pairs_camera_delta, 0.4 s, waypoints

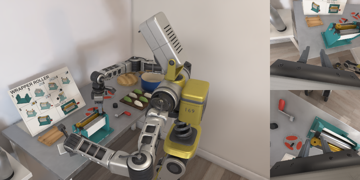R -202 111 1351, 0 86 52, 6 51 -86, 35. L -309 267 1072, -35 30 89, 86 -26 43, 36. Base. Camera 1794, -1 -86 -51

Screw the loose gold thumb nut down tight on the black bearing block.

R: position x=+0 y=+0 z=+0 rotation rx=+0.0 ry=-1.9 rz=-1.3 grip=-12 | L: position x=+0 y=+0 z=+0
